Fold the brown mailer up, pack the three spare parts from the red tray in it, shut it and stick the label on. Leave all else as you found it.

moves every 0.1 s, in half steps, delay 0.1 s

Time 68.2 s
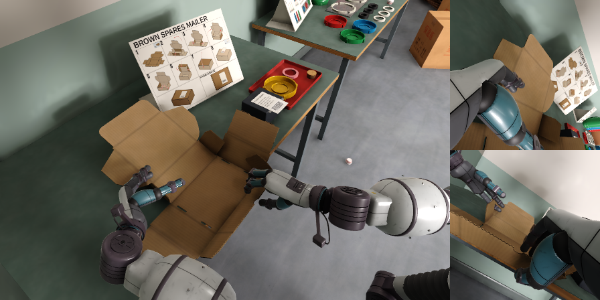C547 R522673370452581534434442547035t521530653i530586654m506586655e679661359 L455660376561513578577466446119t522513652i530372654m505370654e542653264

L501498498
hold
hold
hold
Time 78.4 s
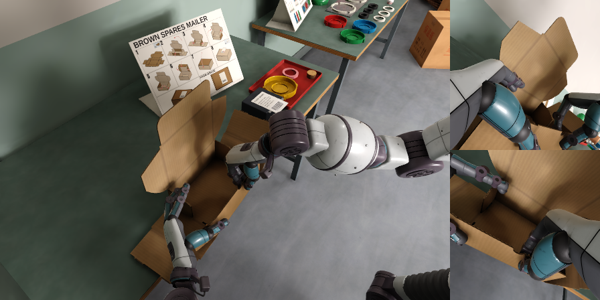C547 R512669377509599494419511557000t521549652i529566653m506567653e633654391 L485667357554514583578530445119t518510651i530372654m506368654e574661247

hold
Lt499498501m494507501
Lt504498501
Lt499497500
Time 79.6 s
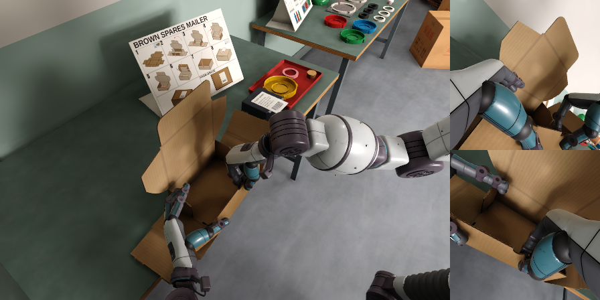C547 R512669377509599494419511557000t521548652i529566653m506567653e633654391 L485667357553514584578530445119t520511651i530372654m506370654e575661247

Lt504498501
Lt499497501
Lt503498501m494507502
Lt497497501
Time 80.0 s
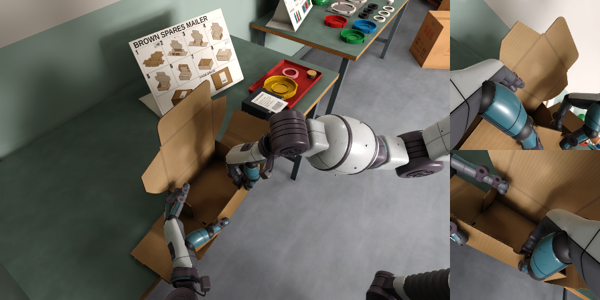C547 R512669377509599494419511557000t521548652i529566653m506567653e633654391 L485667357553514584578530445119t522511651i530372654m506370654e575661247

Lt498497500
Lt502498500
Lt498497500
Lt499498501
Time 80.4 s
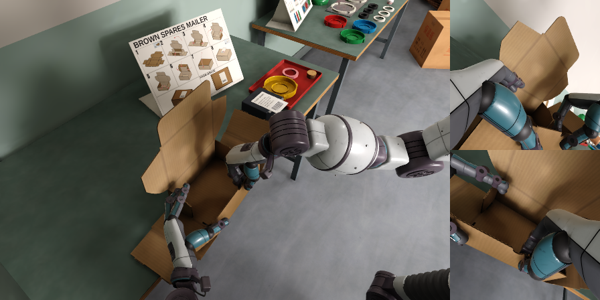C547 R512669377509599494419511557000t521548652i529566653m506567653e633654391 L485667357553514584578530445119t521510651i530372654m506369655e575661247

Lt502498501
Rt504518494i500490497m500493497 Lt499497501m494507501
Rt501508498i500496499m500497499 Lt500497501
Rt500499500i500500499m501500500 Lt502498501
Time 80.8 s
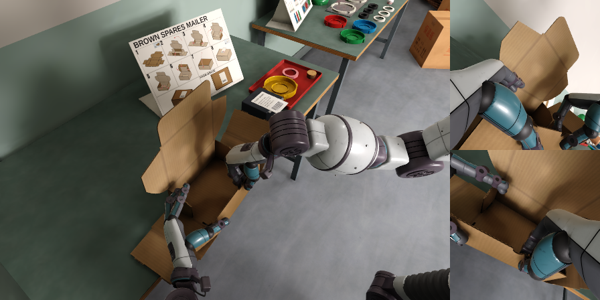C547 R512669377509599494419511557000t521548652i529566654m506567653e633654391 L485667357553514584578530445119t522511651i530372654m506369655e575661247

Ri500501500m500501500 Lt497497500
Lt497497500m494507500
R497502501t500500499i500501500m500501500 Lt502498500
Rt500499500i500502500m500503500 Lt498497501
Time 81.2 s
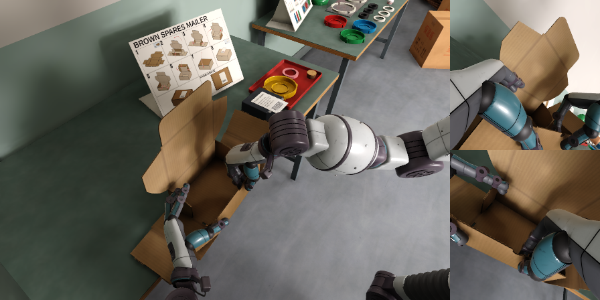C547 R512669377509599494419511557002t520546653i529567654m506568654e633654390 L485667357553514584578530445119t520511651i530372654m506370655e575661247

Rt501495500i500507500m500507500 Lt499497501
Rt501489500i501511500m500510500 Lt502498501
Lt498496501m494505501
Rt500495501i501506501m500505501
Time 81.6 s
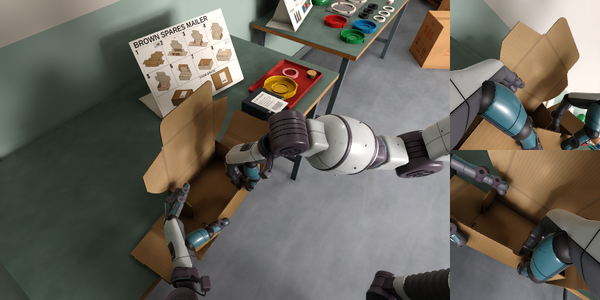C547 R512669377509599494419511557013t521541653i529573654m506575654e633654391 L485667357553514583578530445119t521511651i530372654m506371654e575661247

Lt498497501
R500498500t500500501i500502500m500502500 Lm494505501
R501466503500498500500t500496500i500505500m500505500 Lt504498501
R506426508499494502500t500492499i500508500m500508500 Lt498497500m494505501
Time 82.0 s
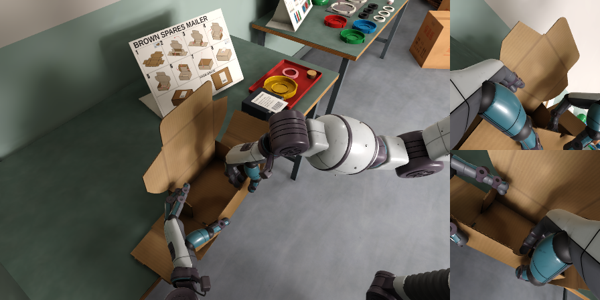C547 R513668377509599494419511557024t521535654i530580654m506580654e633654391 L485667357553514583578530445119t521511651i530372654m506370654e575661247

R517400518501488503500i500507500m500507500 Lt498497500m494505501
R531402527499482502500e499478550 Lt496497500
R545412537501474504500i500502500 Lt498498500m494504501
R553424551500468506500 Lt501498500
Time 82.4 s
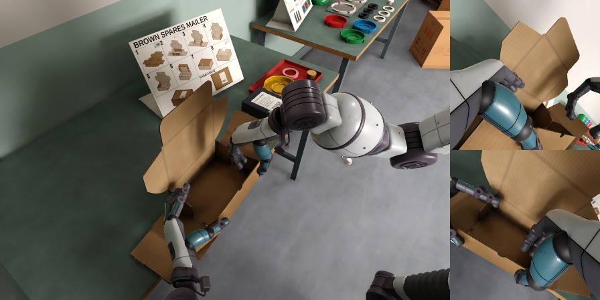C547 R517649380507600495413508549039t521528653i530587654m506588654e631651396 L485667357553514583578530445119t520510651i530372654m506370654e575661247

R559444557500464506500 Lt504498501
R558458561499462508500 Lt498497501
R558474563499462510500 L499512502
R559486565498462512500 Lt499497500
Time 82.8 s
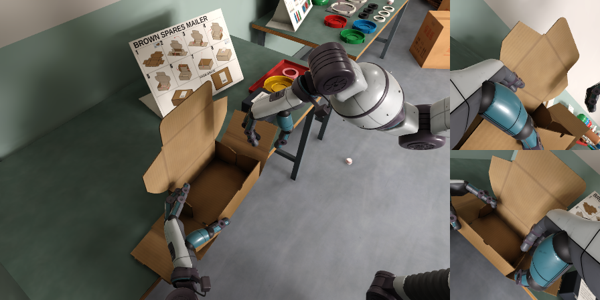C547 R528638391501600498404502526040t521528653i530588654m506588654e643646410 L485667357553514583578530445119t521511651i530372654m506370654e575661247

R556496566498464512500 Lt497497500
R556502568498464514500 Lt498498500
R552510567497464516500 Lt499498501
R550516568496466518500 Lt498498501
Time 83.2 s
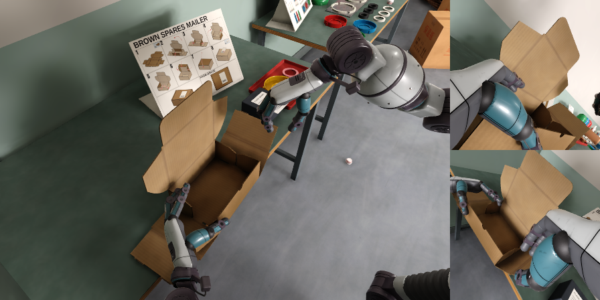C547 R539637404493600497400493501040t521528653i530588654m506588654e665640421 L485667357553514583578530445119t520511650i530372654m506369654e575661247

R545524569494468519500 Lt500497501m494505501
R543530570493468521500 Lt498497500
R539540569495468523500e590466501 Lt498497500
R534544565494470525500e572476492 Lt499498500
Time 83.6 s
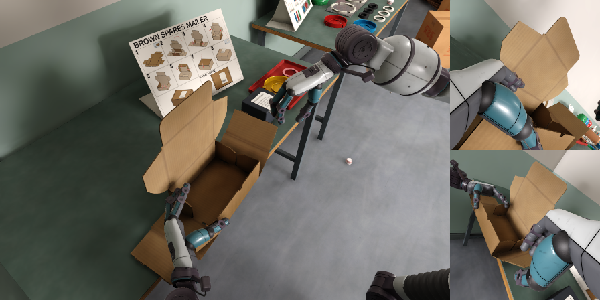C547 R548641417481598491405479478040t521528653i530588654m506588654e687631426 L485667357553514583578530445119t520510651i530372654m506369654e575661247

R527550561491474527500e552492483 Lt501498501
R521554559491476529500e531506476 Lt504498501
R515564553489478528500e512526464 Lt498497501
R508566547488480530500 Lm494506501
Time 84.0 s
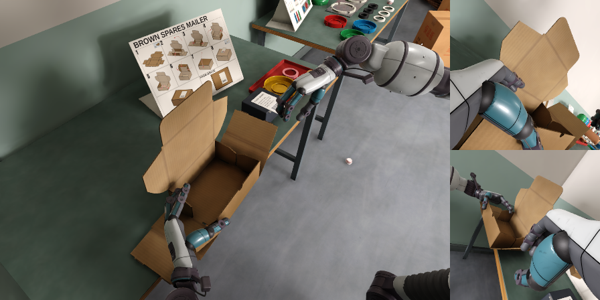C547 R553650429465592481416460463040t521528653i530588654m506588654e698629423 L485667357553514583578530445119t522511651i530372654m506369655e575661247

R500570538486484531500 Lt499498501
R492572531485488533500
R484574522483490532500 Lt503498501
R478574516484492531500 Lt497497501
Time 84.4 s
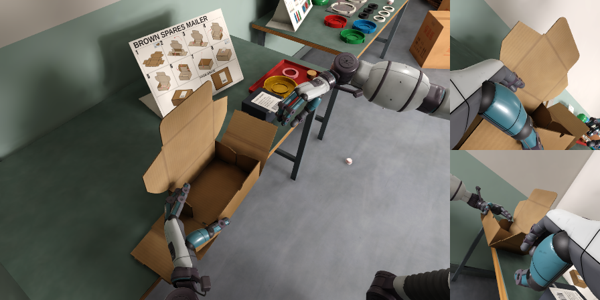C547 R552663435448579468432438460040t521528653i530588654m506588654e694638413 L485667357553514583578530445119t522511651i530372654m506369655e575661247

R465550499489494522500 L499516502t497497500e495498490
R448522479 L499520502t498498500e490496484
R438498465 L500522500t499498500e490496484
R438494465 L498524499t497498500
